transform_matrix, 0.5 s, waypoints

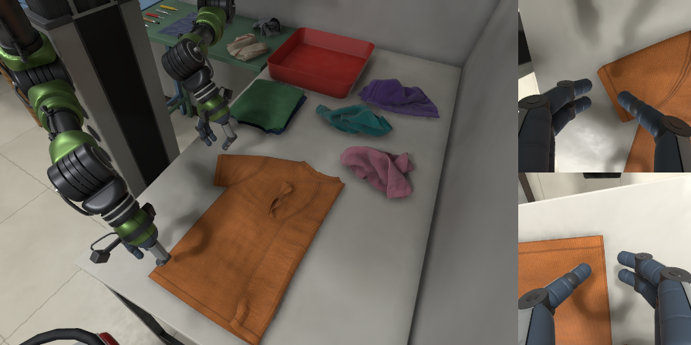R 376 -281 55, 0 0 -100, -99 -12 0, 30, tips 0 -24 145, 12 23 147, -12 23 147. L 259 48 70, -1 0 -100, 99 12 0, 29, tips 0 24 145, 12 -23 147, -12 -23 147. Base. Camera 734 -367 659, -41 51 -76, 78 62 0
right matrix: 0.121 -0.993 0.002 0.376 -0.993 -0.121 -0.001 -0.281 0.001 -0.001 -1.000 0.055; gripper: 0.030; thumb: 0.000 -0.024 0.145; index: 0.012 0.023 0.147; middle: -0.012 0.023 0.147
left matrix: -0.123 0.992 -0.005 0.259 0.992 0.123 0.003 0.048 0.004 -0.005 -1.000 0.070; gripper: 0.029; thumb: 0.000 0.024 0.145; index: 0.012 -0.023 0.147; middle: -0.012 -0.023 0.147
base: 0.000 0.000 0.000

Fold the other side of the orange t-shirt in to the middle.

right matrix: 0.121 -0.993 0.002 0.400 -0.993 -0.121 -0.001 -0.279 0.001 -0.001 -1.000 0.019; middle: -0.012 0.023 0.146
left matrix: -0.122 0.992 -0.002 0.280 0.992 0.122 -0.003 0.051 -0.003 -0.002 -1.000 0.018; gripper: 0.030
